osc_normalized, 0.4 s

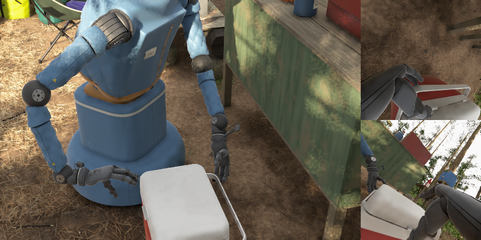R 359 -442 373, 65 33 -68, 62 29 73, 96, tips 16 -13 122, 29 102 125, 6 107 124, -18 107 121. L 562 -103 287, 26 -96 -9, -23 -15 96, 65, tips 17 -6 123, 27 -87 125, 6 -88 125, -16 -89 121. Camera 1216 -1414 1458, -45 71 -54, 85 53 -2

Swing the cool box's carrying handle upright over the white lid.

[0.001, 0.001, 0.000, 0.000, 0.000, 0.001, -1.00, 0.000, 0.000, 0.000, 0.000, 0.000, 0.000, 0.000, 0.000, 0.000, 0.000, 0.000, 0.000, -0.118, -0.100, 0.452, -0.070, -0.019, -0.345, -0.35, 0.000, 0.000, 0.000, 0.000, 0.000, 0.000, 0.000, 0.000, 0.000, 0.000, 0.000, 0.000]
